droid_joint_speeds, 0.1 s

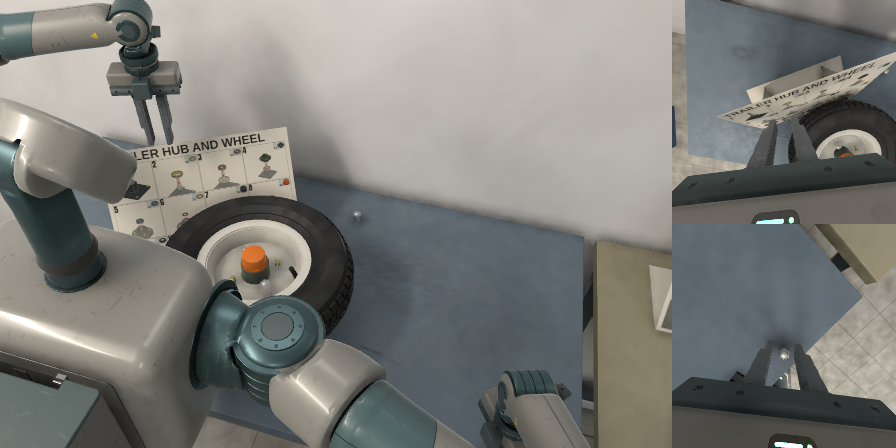R joints 92 115 -125 129 -113 65 -104, 211 -567 24, 0 0 -100, -84 -55 0, 39. L joints 105 44 -92 109 -77 95 -94, 560 218 323, 0 0 -100, 34 -94 0, 27. Torso joints 746. Base. Camera -279 -412 1086, 67 20 -72, 29 -96 1

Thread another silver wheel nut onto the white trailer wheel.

[0.00, -0.01, 0.00, 0.00, 0.01, 0.00, 0.00, 1.00, 0.00, 0.00, 0.00, 0.00, 0.00, 0.00, 0.00, 0.79, 0.000, 0.000, 0.000, 0.00]
